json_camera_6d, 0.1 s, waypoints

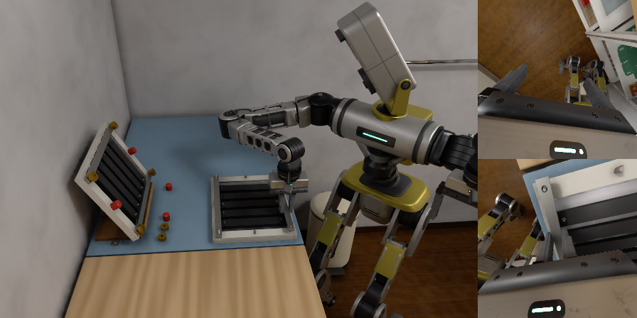R 145 151 1204, 0 84 54, -100 4 -7, 17. L 501 151 880, 0 85 53, -71 -38 60, 110. Base. Camera 818, 0 -85 -53
{"right": {"position": [0.145, 0.151, 1.204], "rotation": [0.081, 0.534, -0.842, -0.997, 0.043, -0.069], "gripper": 0.017}, "left": {"position": [0.501, 0.151, 0.880], "rotation": [-0.708, 0.374, -0.599, -0.706, -0.378, 0.599], "gripper": 0.110}, "base": [0.000, 0.000, 0.000]}

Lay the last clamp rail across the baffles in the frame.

{"right": {"position": [0.145, 0.155, 1.206], "rotation": [0.082, 0.535, -0.841, -0.997, 0.043, -0.069], "gripper": 0.000}, "left": {"position": [0.500, 0.150, 0.879], "rotation": [-0.708, 0.374, -0.599, -0.706, -0.378, 0.599], "gripper": 0.110}, "base": [0.000, 0.000, 0.000]}
